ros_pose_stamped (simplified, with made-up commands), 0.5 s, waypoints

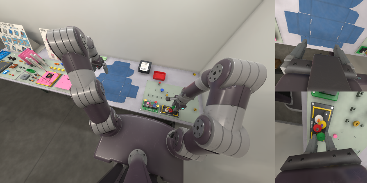R 314 -201 74, -1 0 -100, 94 34 -1, 28. L 417 417 212, 0 0 -100, 0 -100 0, 94. Base. Camera 6 17 753, 48 12 -87, 24 -97 0
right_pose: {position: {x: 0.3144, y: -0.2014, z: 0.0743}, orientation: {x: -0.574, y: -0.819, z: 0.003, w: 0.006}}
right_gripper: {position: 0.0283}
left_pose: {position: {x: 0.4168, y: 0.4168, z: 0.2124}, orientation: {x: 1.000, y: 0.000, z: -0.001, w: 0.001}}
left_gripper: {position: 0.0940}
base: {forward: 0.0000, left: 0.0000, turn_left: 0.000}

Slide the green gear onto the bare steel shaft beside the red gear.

right_pose: {position: {x: 0.3149, y: -0.2020, z: 0.0606}, orientation: {x: -0.574, y: -0.819, z: 0.002, w: 0.005}}
right_gripper: {position: 0.0000}
left_pose: {position: {x: 0.4171, y: 0.4168, z: 0.2123}, orientation: {x: 1.000, y: 0.000, z: -0.001, w: 0.001}}
base: {forward: 0.0001, left: 0.0000, turn_left: 0.001}
